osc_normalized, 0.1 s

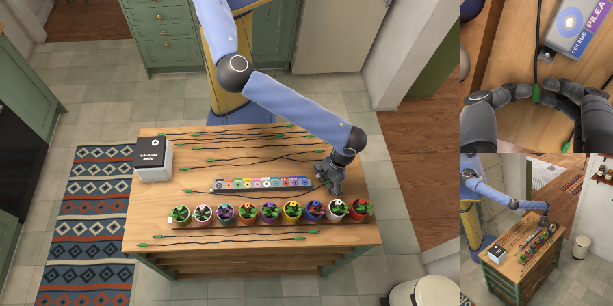R 928 -157 882, -1 0 -100, -99 14 1, 15, tips 0 -19 158, 15 18 160, -15 18 160. Base. Camera 1196 -735 2071, -45 23 -87, 52 85 -4

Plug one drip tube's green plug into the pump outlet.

[0.000, -0.004, 0.001, 0.000, 0.000, 0.000, 0.80, 0.000, 0.000, 0.000, 0.000, 0.000, 0.000, 0.000, 0.000, 0.000, 0.000, 0.000, 0.000]
